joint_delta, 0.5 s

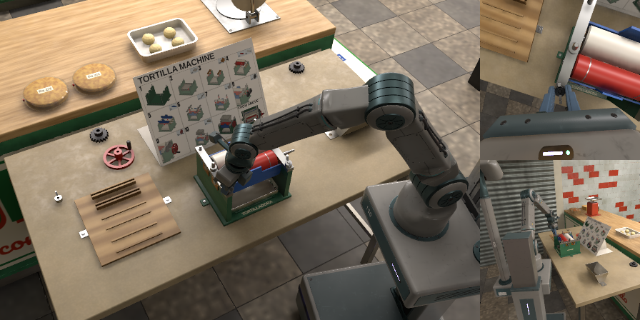R joints -4 30 -24 104 8 38 28, 574 -156 984, 14 -16 -98, -76 -65 0, 20. Torso joints 545. Base. Camera 758 671 2103, -16 -63 -76, -98 20 4

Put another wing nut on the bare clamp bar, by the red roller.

R470513466490505517590528 B500500500
